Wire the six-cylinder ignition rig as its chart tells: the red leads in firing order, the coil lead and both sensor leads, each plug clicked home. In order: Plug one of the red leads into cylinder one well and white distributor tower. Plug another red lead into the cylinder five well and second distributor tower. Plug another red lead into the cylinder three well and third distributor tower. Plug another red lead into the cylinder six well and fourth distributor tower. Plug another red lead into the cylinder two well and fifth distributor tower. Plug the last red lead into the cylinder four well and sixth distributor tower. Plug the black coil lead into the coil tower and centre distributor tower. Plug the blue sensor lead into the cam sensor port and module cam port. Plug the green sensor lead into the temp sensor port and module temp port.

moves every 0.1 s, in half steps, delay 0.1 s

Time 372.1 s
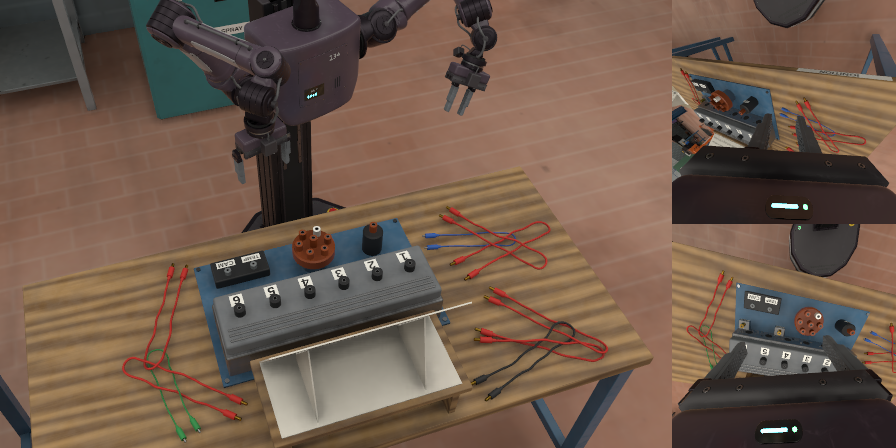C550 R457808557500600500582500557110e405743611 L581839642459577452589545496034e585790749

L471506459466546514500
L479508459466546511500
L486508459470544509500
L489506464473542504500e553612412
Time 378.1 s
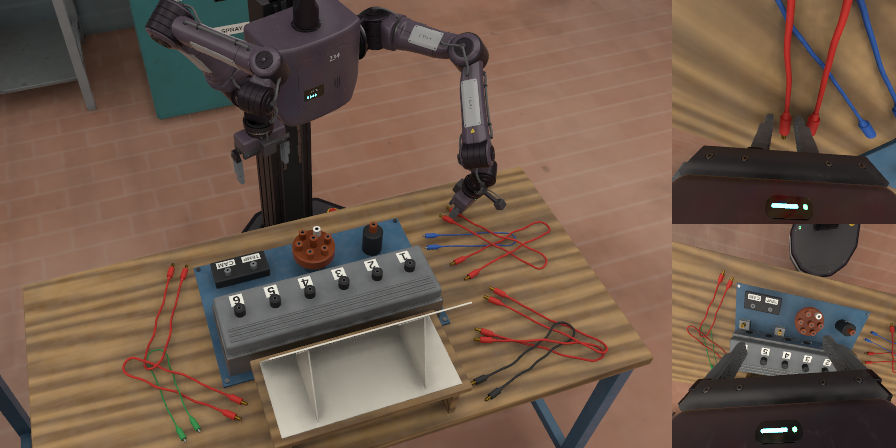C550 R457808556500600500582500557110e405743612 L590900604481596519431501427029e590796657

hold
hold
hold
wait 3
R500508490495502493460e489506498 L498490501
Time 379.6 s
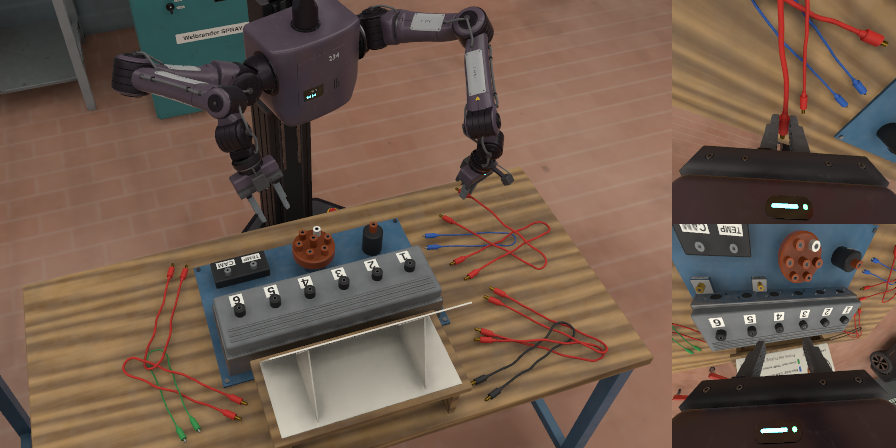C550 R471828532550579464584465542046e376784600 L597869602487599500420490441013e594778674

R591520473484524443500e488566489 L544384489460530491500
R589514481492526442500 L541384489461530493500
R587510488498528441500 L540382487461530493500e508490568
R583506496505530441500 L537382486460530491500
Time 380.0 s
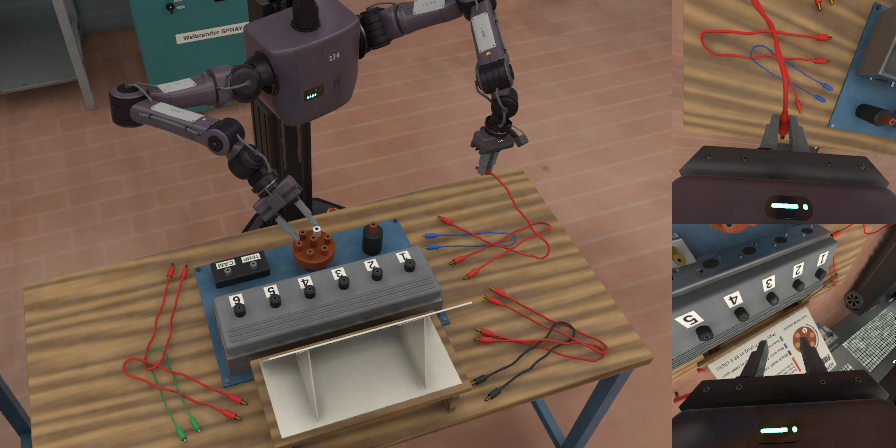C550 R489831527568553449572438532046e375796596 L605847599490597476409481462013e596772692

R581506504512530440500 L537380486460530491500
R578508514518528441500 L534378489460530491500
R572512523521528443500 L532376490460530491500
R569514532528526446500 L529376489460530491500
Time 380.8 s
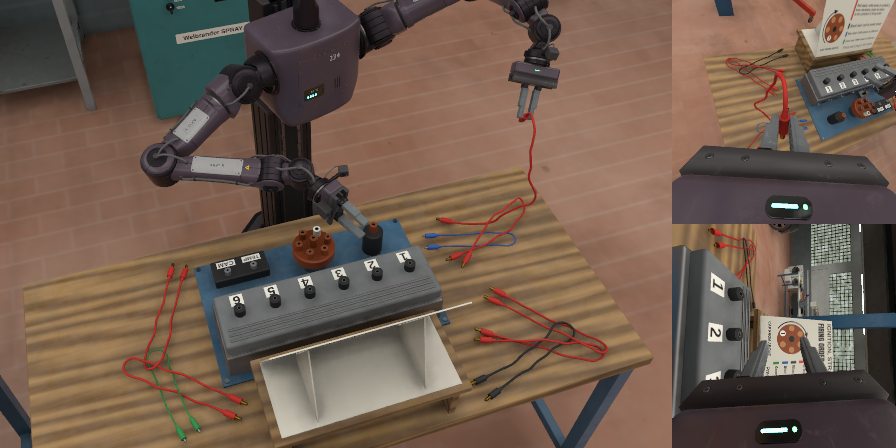C550 R523839539568520430500404473046e396839583 L620790593477567429403490522013e594768705

R557540575550520463500e605638541 L510398503467524494500
R554546584553520468500e614626555 L488422514473518497500
R554550591555518471500e613584536 L467446523481512497500
R553550600556514475500e607542510 L446472535489506498500
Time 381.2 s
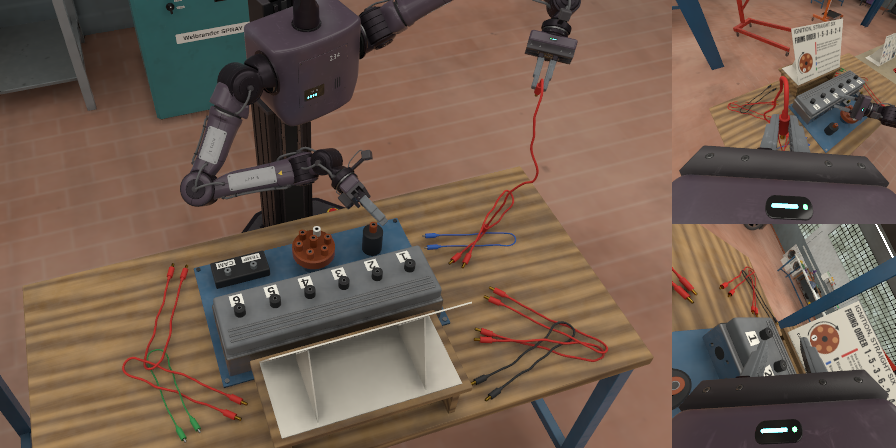C550 R534848554565530430475422443046e419864592 L620773595469553421407498536013e594768708

R547548606557512480500e605518497 L431492544
R542548609556510485500e605506493 L422500545500502500500
R540548613554508489500e594492488 L422502545
R534548615554506494500e579490494 L422502545
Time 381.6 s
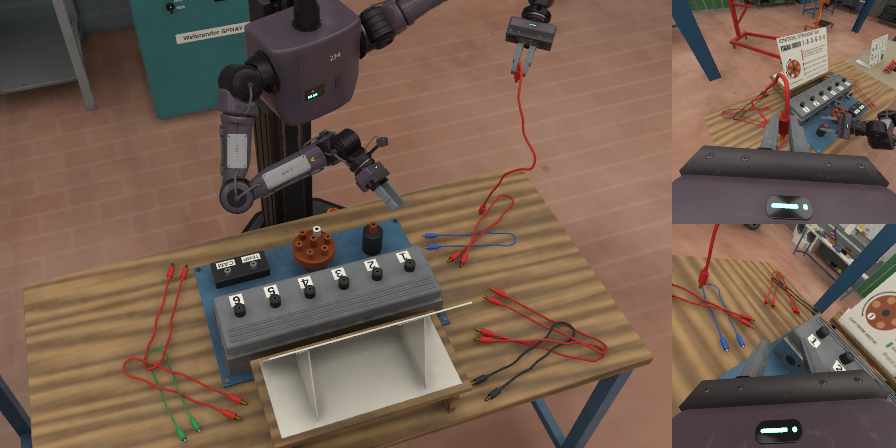C550 R545859578565549442460456419046e440865590 L606771604468551420407500538013e595775722

R530546616554504497500e560506516 L422504545
R522540609548502498500e544526542 L425506543
R515532592539500500500e531536561 L433508540e504540524
R511522568527500501500e520534559 L446518531e507540517
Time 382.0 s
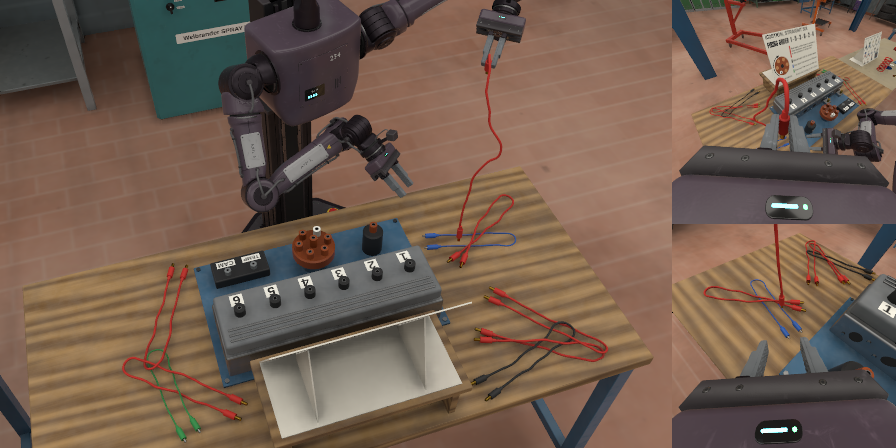C550 R552870604565567464457493410046e451868597 L588773614468551420407500538013e595784730

R507514541517500500500 L462530522e504536517
R504506519 L476538512
R497500507502500499500 L486544505
L494548502
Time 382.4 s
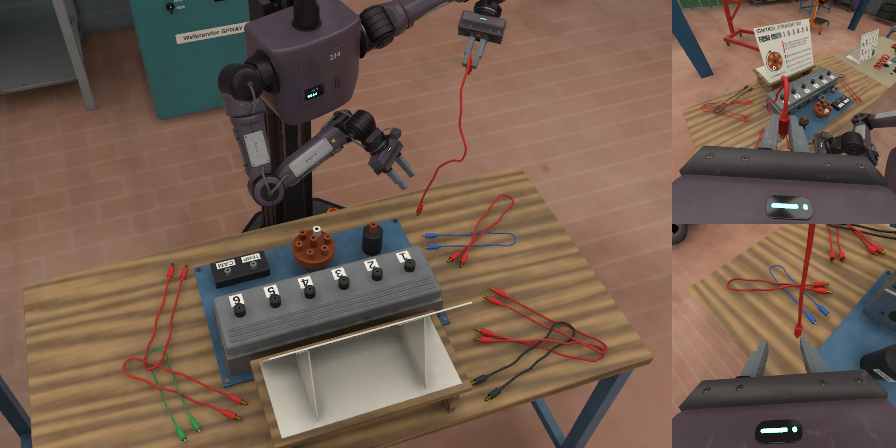C550 R554872610565569469457500410046e452871602 L583782618467551421407500538013e596791734

L496550501
L497544502
L497536502
L498526501
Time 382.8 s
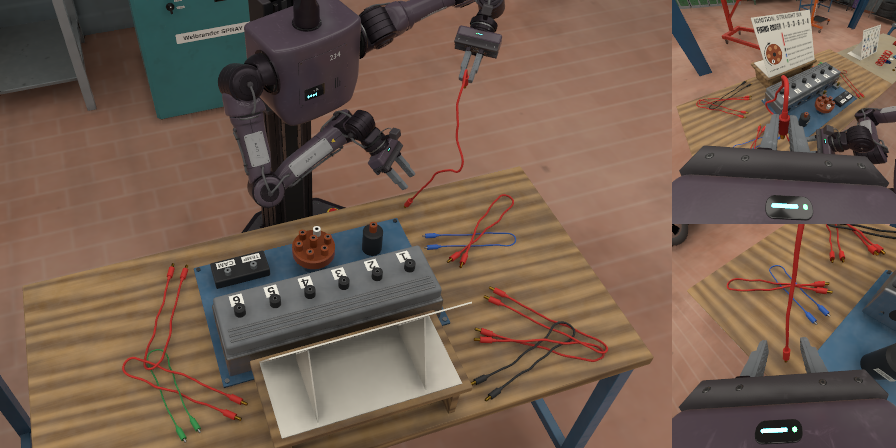C550 R554872610565569469457500410046e452871602 L583792618467551421407500538013e595797737

L496516501
L496506501
hold
hold
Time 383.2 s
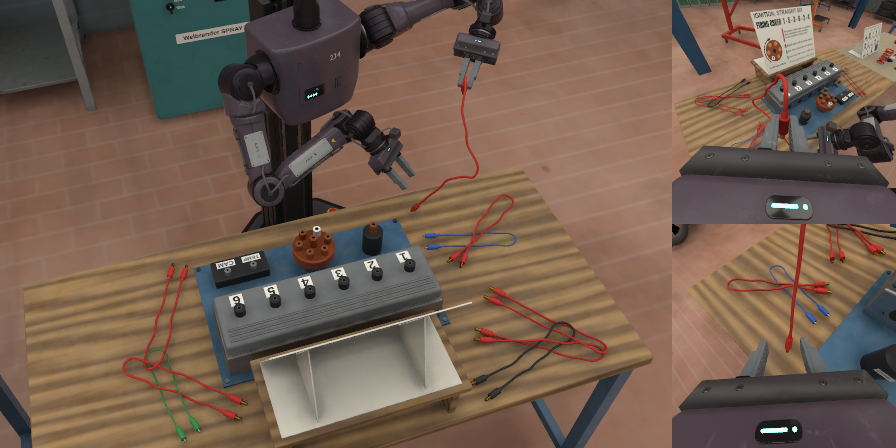C550 R554872610565569469457500410046e452871602 L583794618467551421408500538013e595799737

hold
hold
L494498499
R495496503
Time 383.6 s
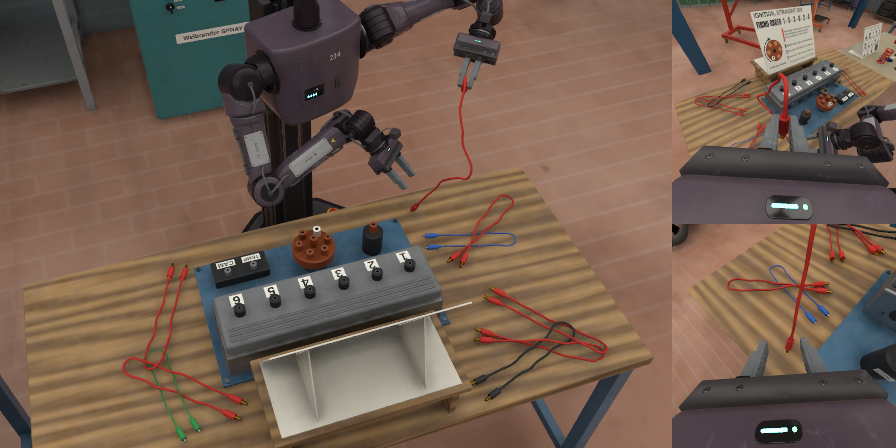C550 R554872610565569469457500410046e452871602 L583794618467551421408500538013e595799737

hold
hold
hold
R498498497 L496498498 B500500501
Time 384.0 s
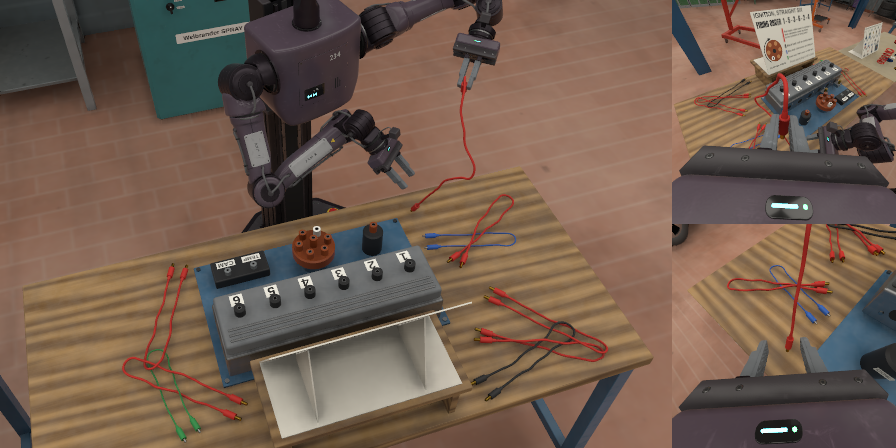C550 R553872610565569469457500410046e452870601 L582794617467551421408500538013e595798737

R498498494500502500500 L497498492 B498499503
R498498490 L499498484500502500500 B496498506
R496498483500504500500 L498496480500504500500 B493497509
R498498480500506500500 L498496472499506498500 B492497512
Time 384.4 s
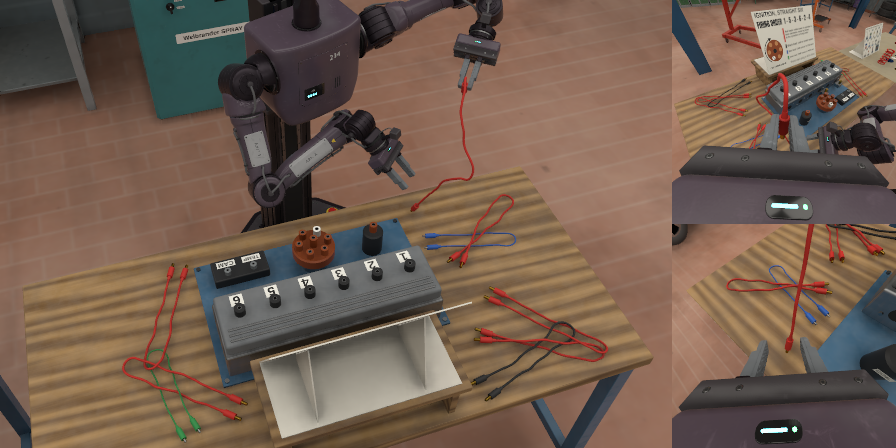C550 R553872609565570469457500410046e451871603 L583794617467552421407500538013e594796738

R499496474500506500500 L499496467497506500500 B490496515
R500498468500506500500 L501498463498506501500 B489495518
R500498466500508500500 L500498458500508500500 B487495519
R499498464499508498500 L500498454500508500500 B487494520
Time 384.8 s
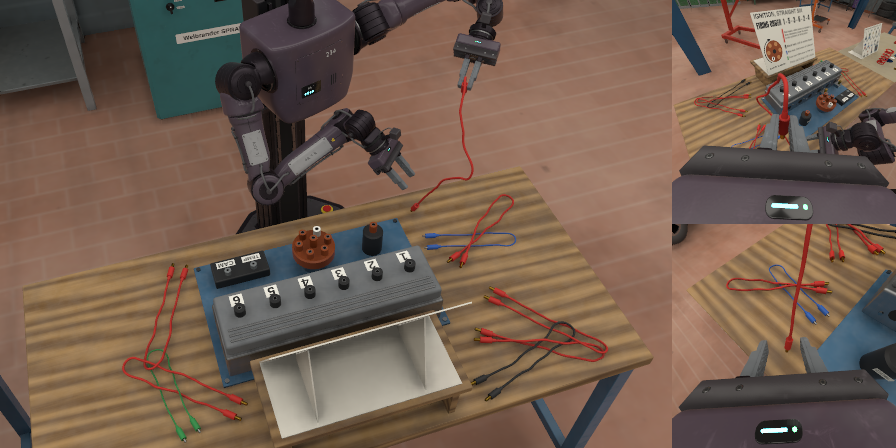C550 R554872610564570469457500410046e451873608 L582794617467551421408500538013e588791741

R498498462499508498500 L501498453499508498500 B486494521
R497498461500510500500 L501498453499508498500 B486494521
R500498461500510500500 L501498453500508500500e507468458 B486494521
R501498463500508500500 L502498454498508501500 B487494520
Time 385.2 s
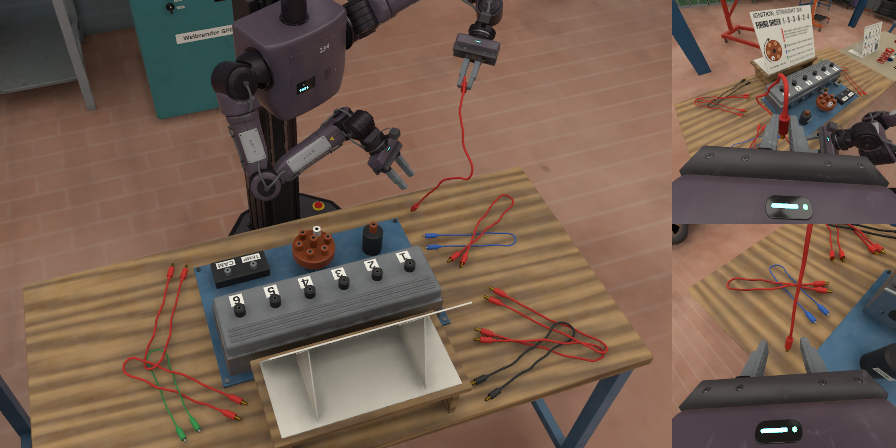C550 R553872610565570469457500410046e450874613 L582794617467552421408500539013e581784743

R500498466500508500500 L502496457498506501500 B488495519
R500498468499506498500 L501498463500506500500 B489495517
R501498473499506498500 L501498467499506498500 B490496515
R497498478500506500500 L498498472499504498500 B492497512
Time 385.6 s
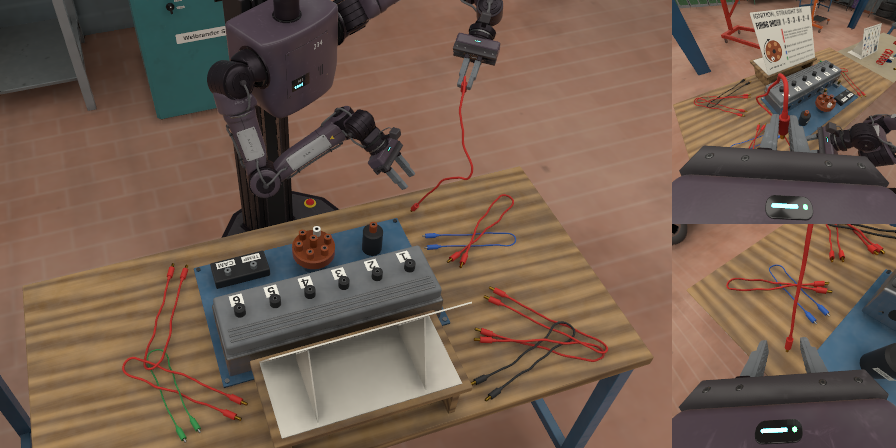C550 R553873610565570469457500410046e449875618 L582794617467551421408500538013e575780743

R497496482500504500500 L498498480500502500500 B494497509
R498498490 L498500487500502500500 B496498506
L497498492 B498499503
hold
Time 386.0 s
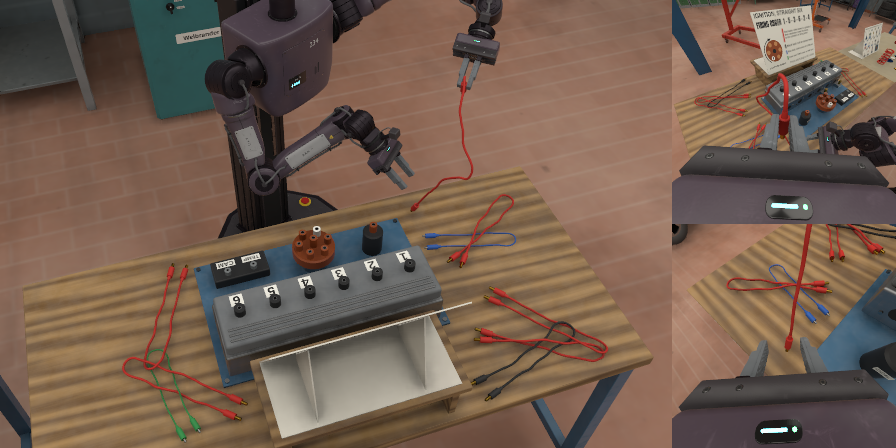C550 R553872610565570469457500410046e448875618 L582794617467551421408500538013e573779743

R498498501
hold
hold
hold
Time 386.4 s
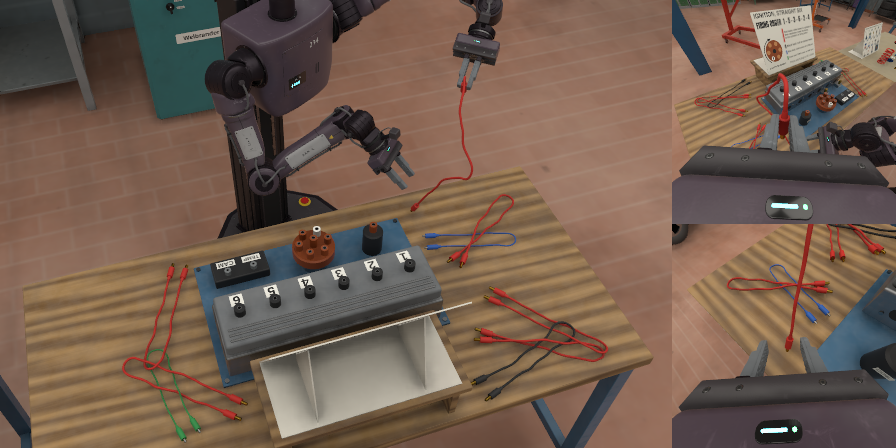C550 R553872610565570469457500410046e448875618 L582794617467551421407500538013e573779743

hold
hold
hold
hold
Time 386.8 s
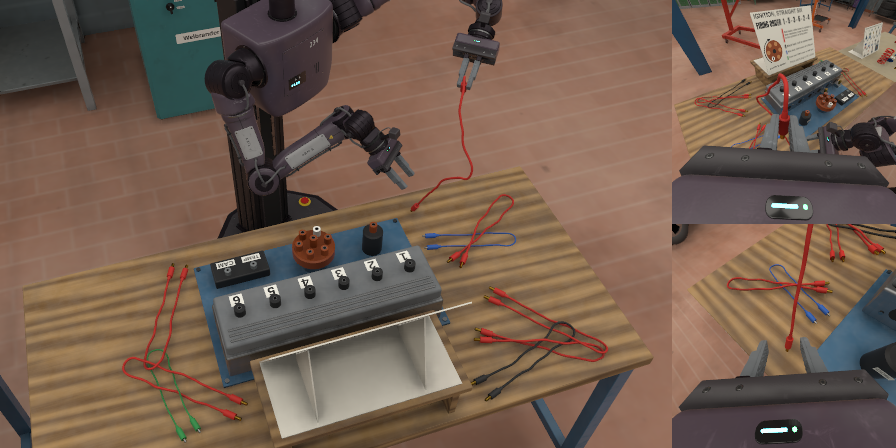C550 R553872610565570469457500410046e448875618 L582794617468551421407500538013e573779743

R493498497 L495498496 B500501501
R489498491500502500500 L489498488500502500500 B499502503
R483498483500504500500 L482498478 B499504507
R478496476500504500500 L477498470500504500500 B499507510
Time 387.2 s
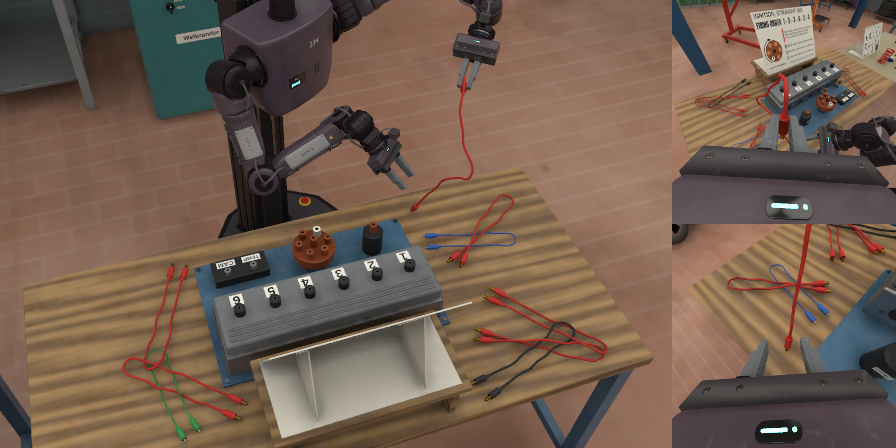C550 R553872609565570469457500410046e448875618 L582794617467551421408500538013e573778743

R473498468500504500500 L472498463499506498500 B498509513
R466500462500506500500 L470498457499506498500 B498511515
R461498459500508500500 L464498452498506501500 B498513517
R460496453500508500500 L458498444498508501500 B497514519
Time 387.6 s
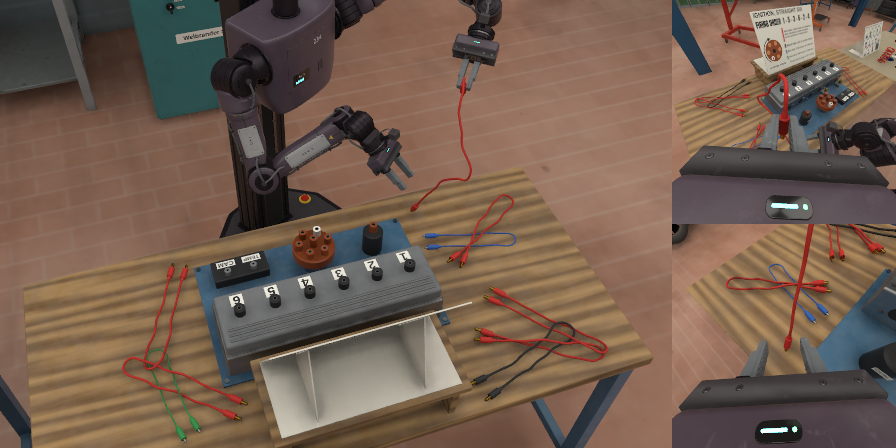C550 R553872609565570469457500410046e449877622 L582794617467551421408500538013e575777744

R459498448500508500500 L458498439500508500500 B497514520
R453498447500510500500 L455496439500508500500 B497514521
R453498447500510500500 L455498439500508500500 B497515521
R456498448499508498500 L458498439499508498500 B497515521
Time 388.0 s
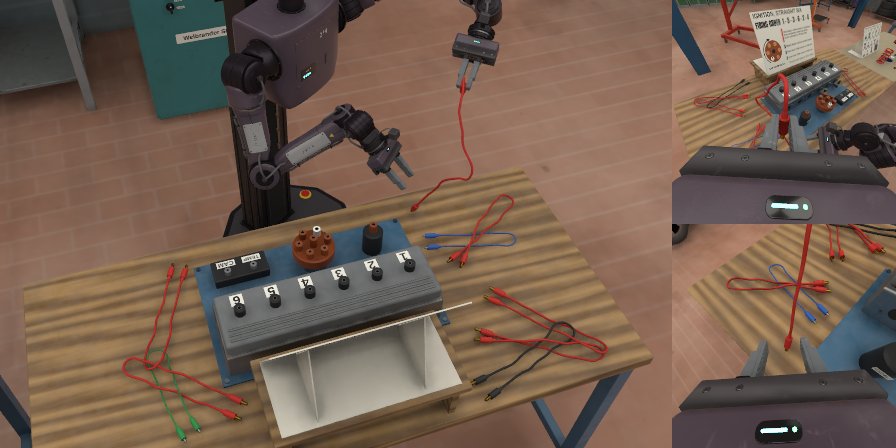C550 R552872609565570469457500410046e449879630 L581794616467552421408500538013e576774745

R458500451499508498500 L460498443497508500500 B497514520
R461500454500508500500 L463500448498508501500 B497513518
R466498458500508500500 L466498451500506500500 B498512516
R469498463498506501500 L470498457500504500500 B498510514
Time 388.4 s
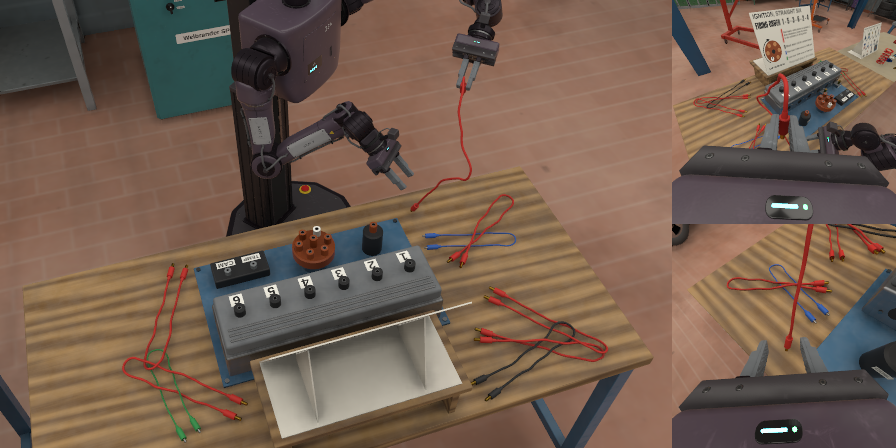C550 R553872610565570469457500410046e451881644 L582794617467551421408500539013e576773745

R475498471498506501500 L476498466500504500500 B499508512
R481498479500504500500 L480498475499504498500 B499506509
R488500486 L487498485 B499504506
R494500495
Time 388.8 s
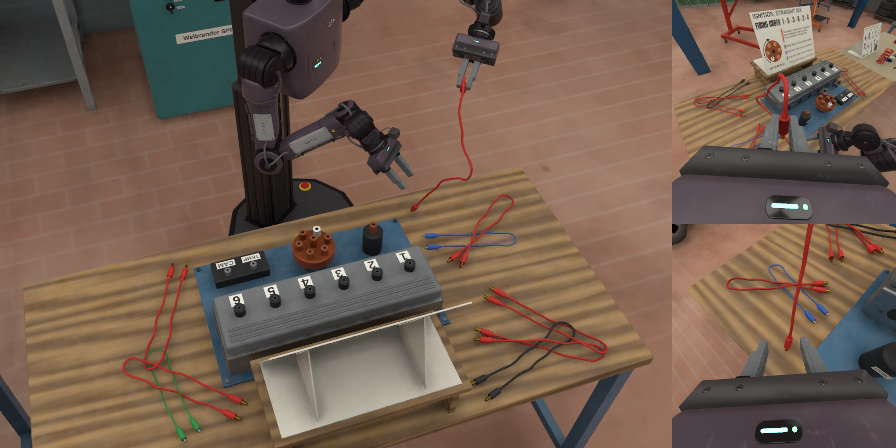C550 R553872610565570469457500410046e453881649 L582794617467551421408501538013e576773746

L496498501
R497498500
hold
hold
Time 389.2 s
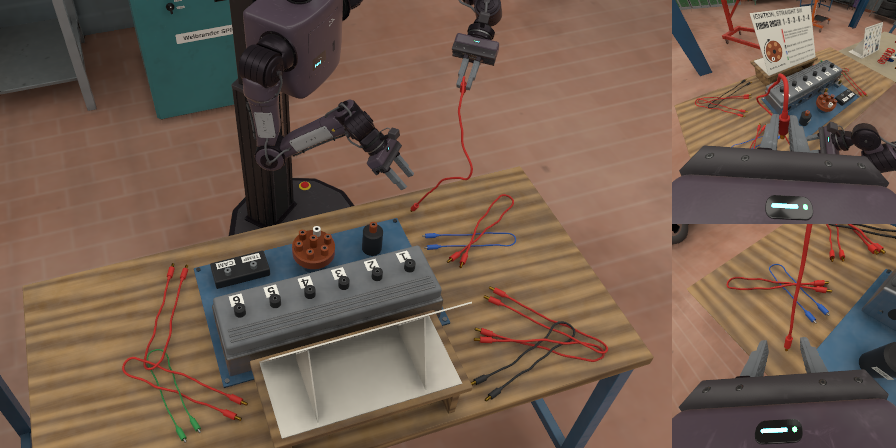C550 R553872609565570469457500409046e453881650 L582794617468551420408501538013e576773746

L497498502
hold
hold
hold
R500506497506500501500
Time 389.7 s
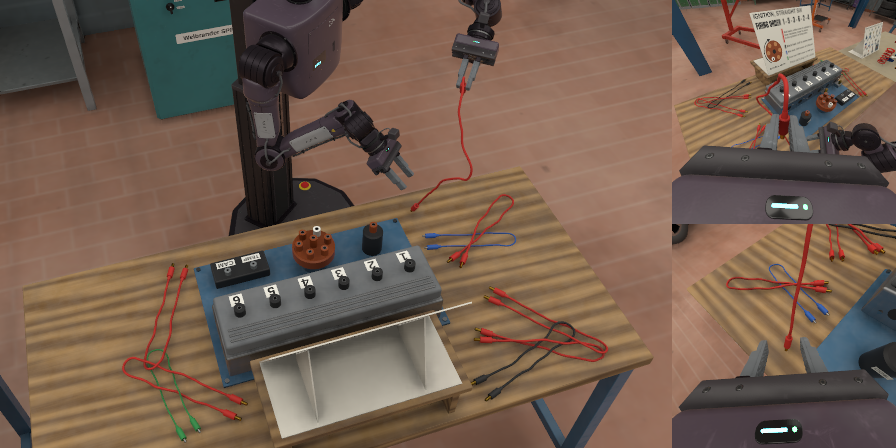C550 R553872609565570469457500409046e453881650 L582794617468551420408501538013e576773746

R504518495510502503500
R509532491517502507500
R511540488523502508500
R507532493518502505500
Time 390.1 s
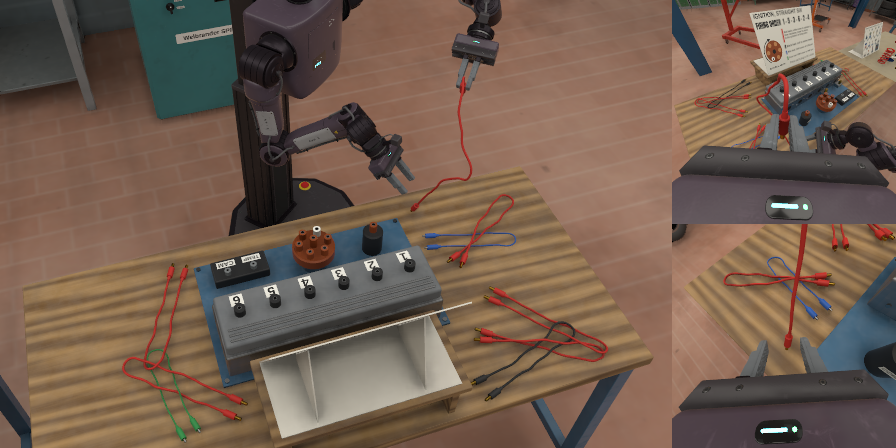C550 R554878607562575476456507410046e461880659 L582794617468551420408501538013e576773746

R502514499
hold
hold
hold
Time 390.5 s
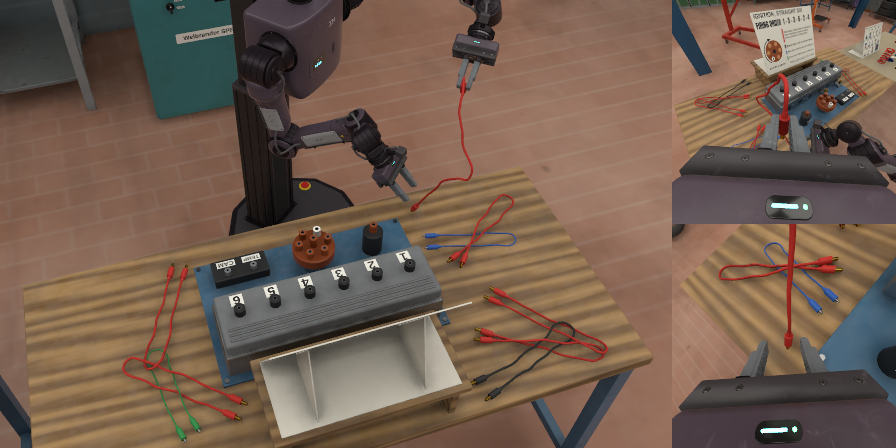C550 R555881607561577480456512411046e463880661 L582794617468551420408501538013e576773746

hold
hold
hold
R496488501
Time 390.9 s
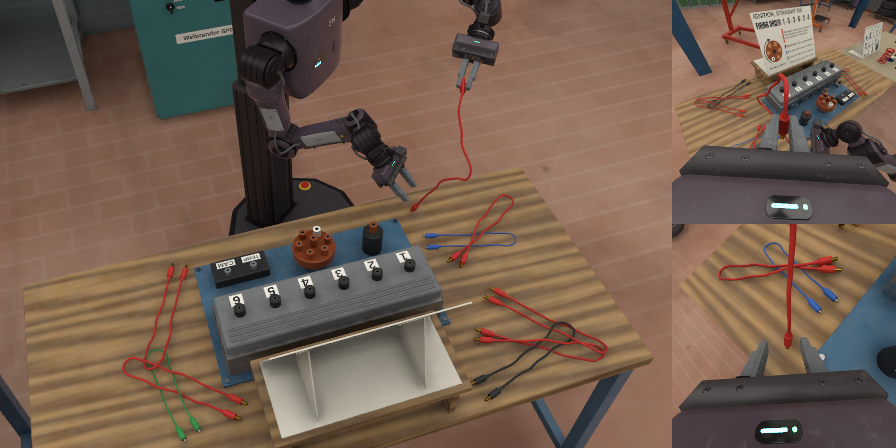C550 R555881607561577480456512411046e463880661 L582794617468551420408501538013e576773746

R492476503
R488460504
R485446503
R482436505
